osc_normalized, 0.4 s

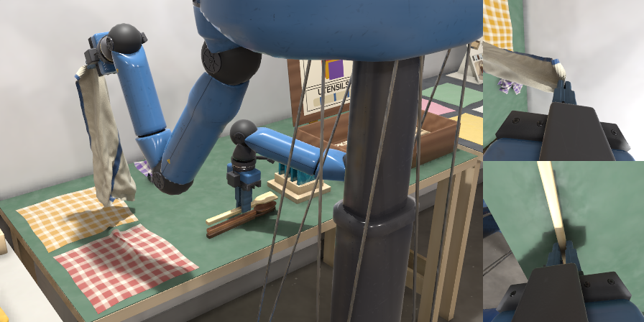R 372 -19 855, 2 0 -100, 100 5 2, 13. L 602 285 1271, 90 0 -43, 43 0 90, 2. Base. Camera -818 840 1678, 74 -53 -42, -59 -81 -1

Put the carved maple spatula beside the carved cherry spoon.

[-0.006, 0.004, -0.009, 0.000, 0.000, 0.000, 0.82, 0.000, 0.000, 0.000, 0.000, 0.000, 0.000, 0.94, 0.000, 0.000, 0.000]
